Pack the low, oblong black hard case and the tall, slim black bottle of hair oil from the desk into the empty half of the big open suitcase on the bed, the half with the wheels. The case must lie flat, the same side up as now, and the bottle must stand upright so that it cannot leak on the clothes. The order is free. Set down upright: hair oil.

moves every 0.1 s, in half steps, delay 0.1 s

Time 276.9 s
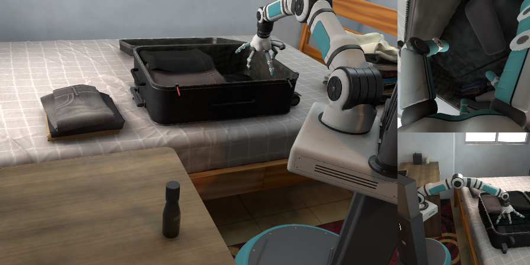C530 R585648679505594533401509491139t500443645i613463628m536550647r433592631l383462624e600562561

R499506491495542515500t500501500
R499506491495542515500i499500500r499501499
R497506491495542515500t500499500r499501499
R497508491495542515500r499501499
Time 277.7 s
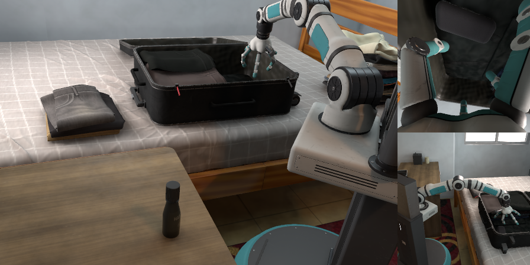C530 R583652675502597523419488557140t500444645i611464630m536550647r431595629l383462624e600566563

R499508491495542511500
R497510491495544511500
R497510491495544511500
R497512491495542509500
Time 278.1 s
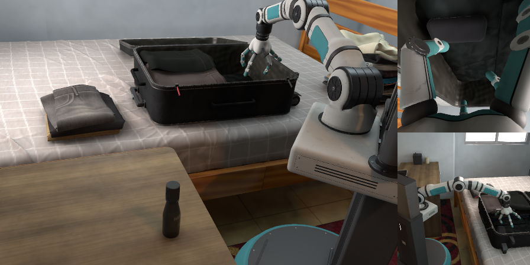C530 R582654673501598518444486581141t500444645i611464630m536550647r431595629l383462624e599569564

R499512491493542508500
R499512491493544508500
R499514491495544509500
R497516491493542508500
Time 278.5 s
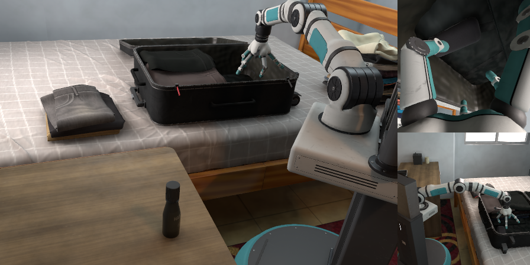C530 R582657672501599514471487595141t500444645i611464630m536550647r431595629l383462624e599572565

R497518489494544506500
R497526489494544506500t500501500
R497532489494542506500
R499552489495530503500
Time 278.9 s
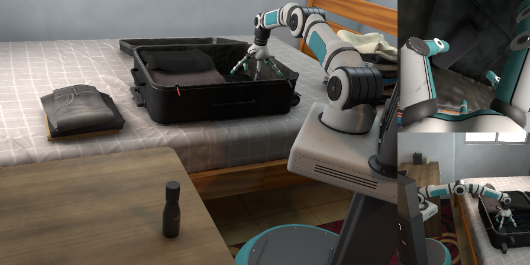C530 R581662670499600509509492599140t500444645i611464630m536550647r431595629l383462624e599577567

R497574489498512501500
R498584493
R500584494502500501500
R501570496
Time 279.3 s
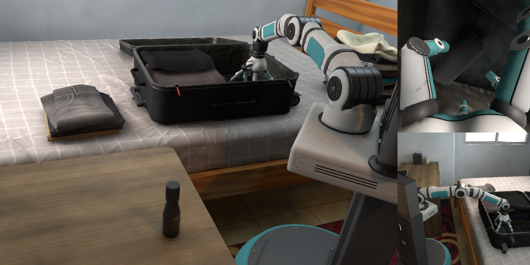C530 R580680668499600507515493599140t500444645i611464630m536550647r431595629l383462624e599586568

R501554498
R501540498
R501532498
R500520500
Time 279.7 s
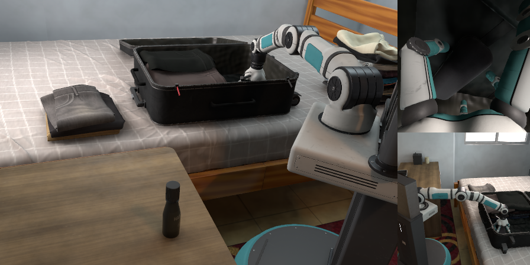C530 R580690668499600508515492599140t500444645i611464630m536550647r431595629l383462624e598593569

hold
hold
R501498498
Rt500504500m497496500
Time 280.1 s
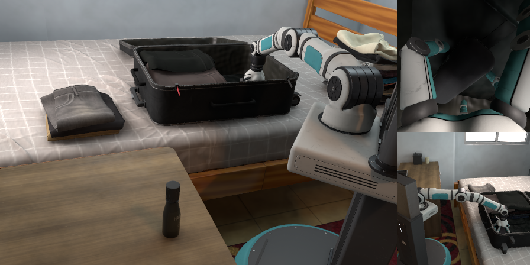C530 R580691668499600508515492599140t500444645i611464630m536550647r431595629l383462624e598594569

Rt500507501m498497501
Rt500501503m499498501
Rt500501502m499498501
Rt500501502m499498501
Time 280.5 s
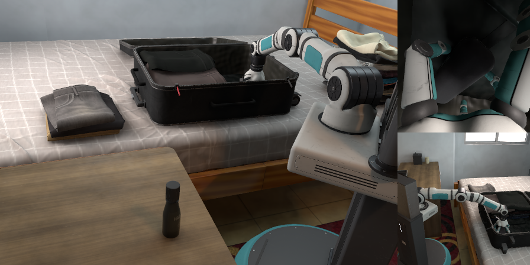C530 R580691668499600508515492599135t500448647i611464630m534546648r431595629l383462624e598594569

Rt500501502
Rt500501502m498498501
Rt500502502
Rt500502502
Rm499498501
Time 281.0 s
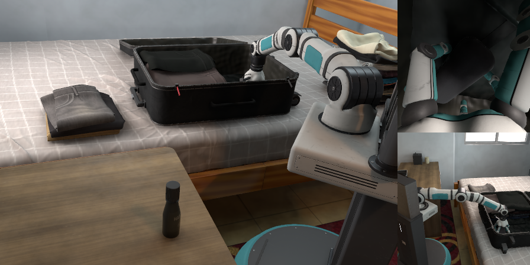C530 R580691668499600508515492599131t500451650i611464630m532544649r431595629l383462624e598594569

Rt500502502m499498501
Rm499498501
Rt500502502m499498501
Rt500497499m499499499
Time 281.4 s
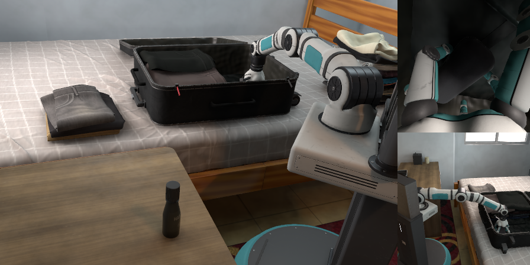C530 R580691668499600508515492599129t500452652i611464630m531542650r431595629l383462624e598594569

Rt500496499m497496500
Rt500509499m498498501
Rt500502502m498498501
Rt500502502m498498501
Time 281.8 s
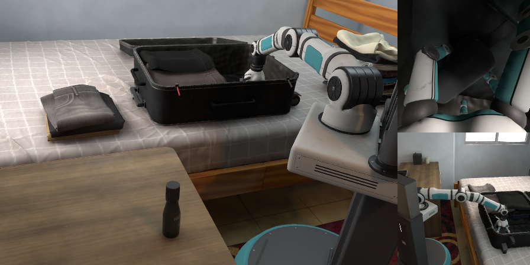C530 R580691668499600508515492599125t500455652i611464630m529540650r431595629l383462624e598594569

Rt500502502m499498501
Rt500503501m499498501
Rt500505501m499498501
Rt500507500
Rt500507499
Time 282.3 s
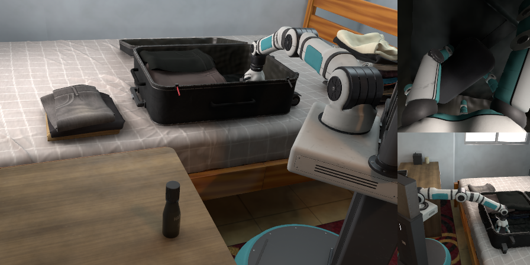C530 R580691668499600508515492599124t500456655i611464630m529540652r431595629l383462624e598594569

Rm500497501
hold
hold
Rm498495500
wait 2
Rt500519497m492488498
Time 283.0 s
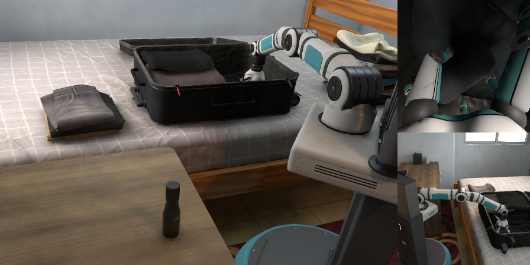C530 R580691668499600508515492599124t500458654i611464630m529541653r431595629l383462624e598594569

Rm492487498
Rt500517497m492486498
Rt500514498m493482498
Rt500513497m493482497
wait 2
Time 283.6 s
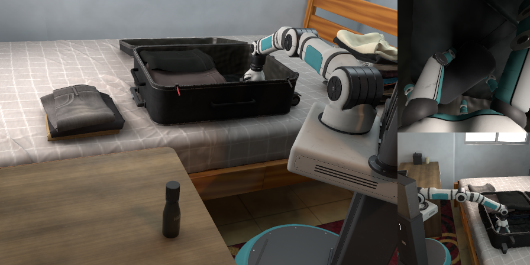C530 R580691668499600508515493599122t500462655i611464630m528544653r431595629l383462624e598594569

R501500498500500500500
hold
hold
R500490500
R502480501
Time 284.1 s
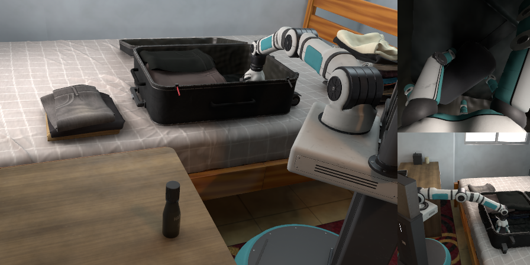C530 R580690668499600507515493599122t500462655i611464630m528544653r431595629l383462624e598594569

R502472501501500502500
R502468501
R502460501
R502454501501500502500
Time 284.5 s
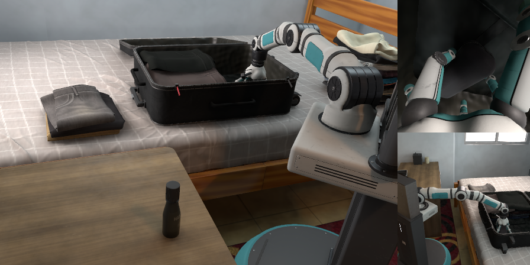C530 R580683668498600508515493599122t500462655i611464630m529544653r431595629l383462624e599588569

R503450503501500504500
R505452504
R505452504499500502500
R507450504501500504500
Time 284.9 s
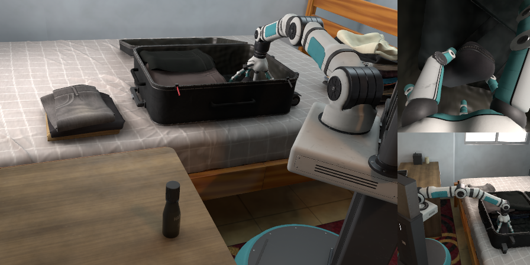C530 R581672670495600508515493599122t500462655i611464630m529543653r431595629l383462624e600582568

R507452504
R506454506501500502500
R506456508501500504500
R506458506
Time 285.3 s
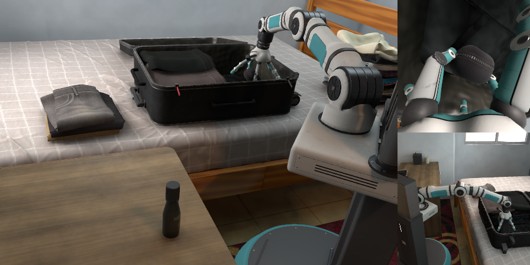C530 R582663671493599509515492599122t500462655i611464630m529543653r431595629l383462624e601579567

R505464504501500502500
R505468504501498502500
R505474504
R505478504501500502500
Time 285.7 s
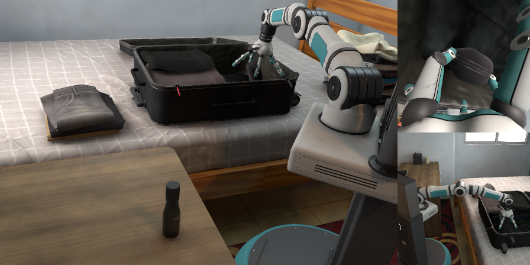C530 R583656673491599509515493599122t500462655i611464630m529543653r431595629l383462624e603578567

hold
R501494496
hold
R501498498
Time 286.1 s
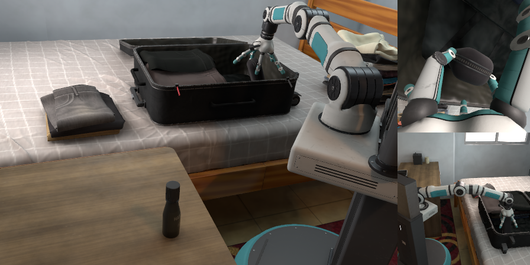C530 R583654673490599509515492599122t500462655i611464630m529543653r431595629l383462624e603577567

hold
hold
R498500499502506501500
R496500505503514503500
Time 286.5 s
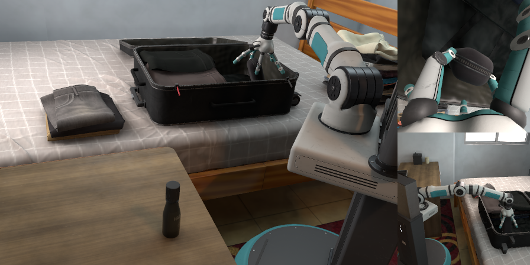C530 R583654673490599510517492598122t500462655i611464630m529543653r431595629l383462624e603577567

R494498506505518504500
R495498509505520504500
R492498512507526504500
R492502514508532507500
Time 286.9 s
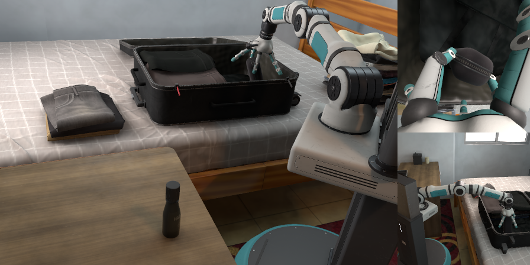C530 R582654676489598514530490595122t500462655i611464630m529543653r431595629l383462624e603576567

R489500515510534509500
R490498518512534510500
R492500519512534510500
R492502519511534512500
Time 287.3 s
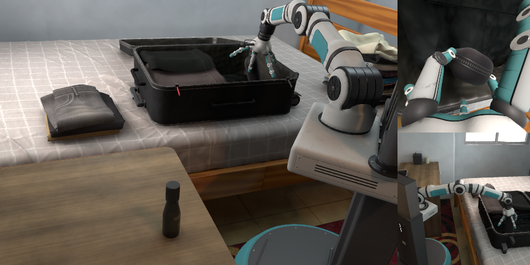C530 R580654680487596525555486583122t500462655i611464630m529543653r431595629l383462624e602574566

R492504520511532512500
R492504520511532512500
R494504521512532514500
R493502523512532516500
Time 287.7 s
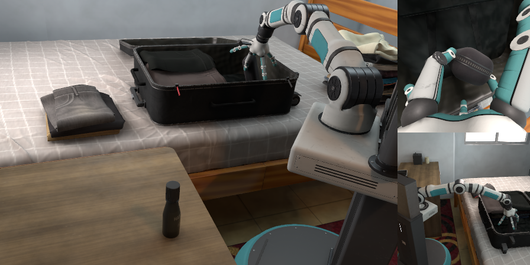C530 R577655686486592537577487562122t500462655i611464630m529543653r431595629l383462624e602572566

R495504524512530516500
R495506524514530517500
R496508526513530519500
R498508527513530519500
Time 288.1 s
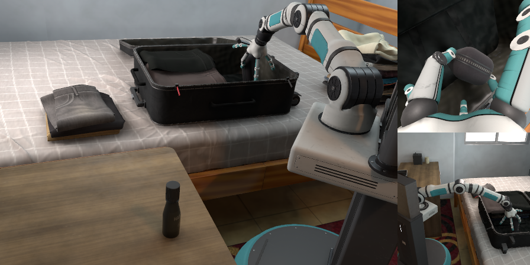C530 R576656692484587547590492544122t500462655i611464630m529543653r431595629l383462624e601573566

R500510529513528519500
R498510529514526521500
R500510529514526521500
R502510528513524521500
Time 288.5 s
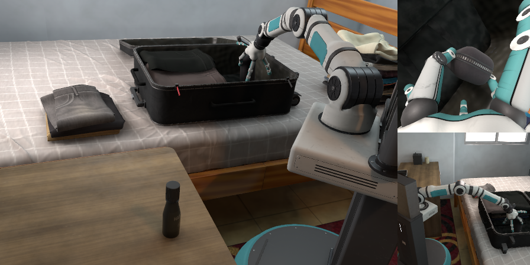C530 R576658700483578560598505521122t500462655i611464630m529543653r431595629l383462624e601577567

R503510526511520518500
R502506521512516516500
R501506517510512514500
R502504513508510509500
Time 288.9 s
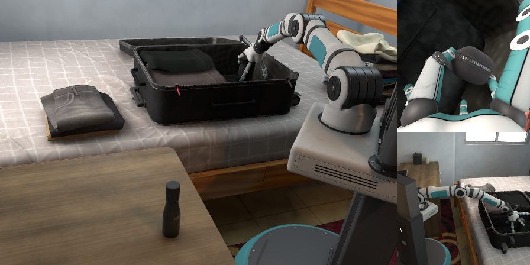C530 R576660706482571568598517509122t500462655i611464630m529543653r431595629l383462624e602582568

hold
R500500500501502502500
hold
hold
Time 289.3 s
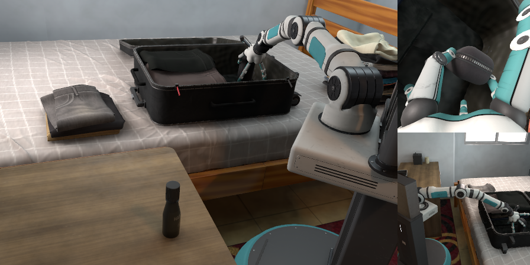C530 R576661707482570569598519506122t500462655i611464630m529543653r431595629l383462624e602583568

hold
R501502498
R501504498
R501506498
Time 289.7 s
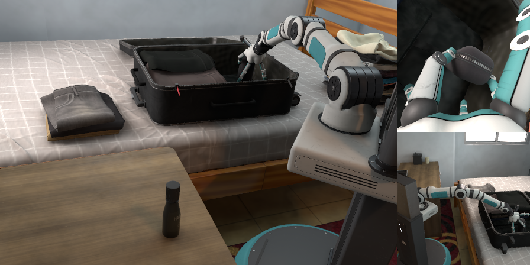C530 R576662707482570569598519506122t500462655i611464630m529543653r431595629l383462624e602584568

R501506498
R501508496
R501510496
R501512496
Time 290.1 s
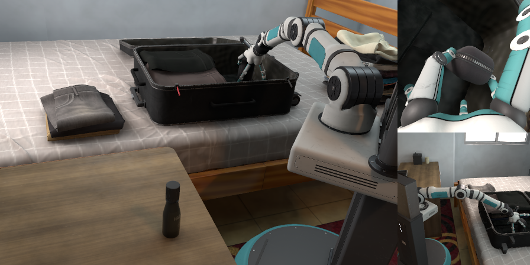C530 R576662707482569570598519506122t500462655i611464630m529543653r431595629l383462624e602585569

R501498496
hold
R501500498
hold
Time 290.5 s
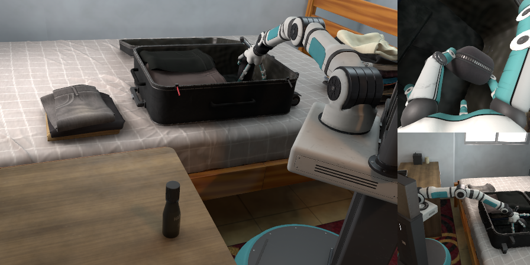C530 R576662707482570570598519506122t500462655i611464630m529543653r431595629l383462624e602584569

hold
hold
R503502490
R506504481498500499500
R510504474494500500500
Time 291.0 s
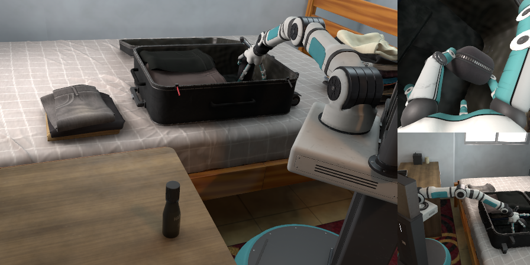C530 R576662706482570570598519506122t500462655i611464630m529543653r431595629l383462624e602581568

R514506469492500500500
R515508465486502498500
R516510461480502498500
R517512457478500497500
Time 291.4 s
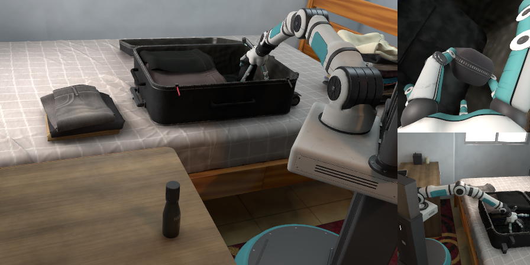C530 R579662700483573566598519505122t500462655i611464630m530543653r431595629l383462624e603576567

R518514455478500497500
R518516455478502497500
R515516457478502497500
R515518458478500497500
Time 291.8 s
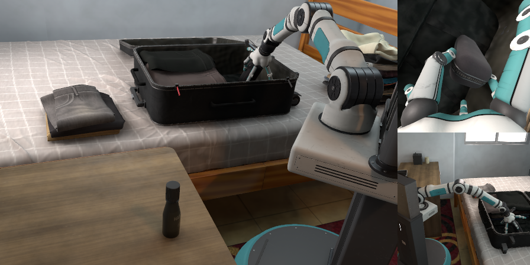C530 R583665690484584552598518500122t500463654i611464630m530544653r431595629l383462624e604570565

R516520461478498497500
R515520463480498498500
R514522467480500498500
R513522471480500496500
